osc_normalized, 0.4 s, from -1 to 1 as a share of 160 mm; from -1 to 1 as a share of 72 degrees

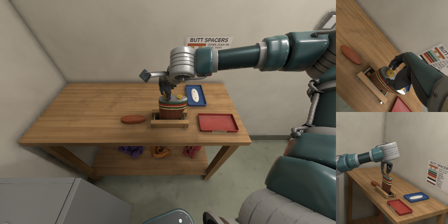R 538 -139 1002, 2 0 -100, 100 0 2, 33, tips 15 22 124, 24 70 125, 6 71 125, -10 41 61, -22 39 55. Base. Head -18 48. Camera 137 -19 1365, 63 -21 -75, -30 -95 1

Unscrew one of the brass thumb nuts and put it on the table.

[0.003, 0.006, -0.011, 0.016, 0.006, -0.587, 0.30, 0.000, 0.000, 0.000, 0.000, 0.000, 0.000, 0.000, 0.000, 0.000, 0.001, -0.002, 0.014, 0.004, 0.003, 0.010, 0.000, 0.000, 0.000, 0.000, 0.000]
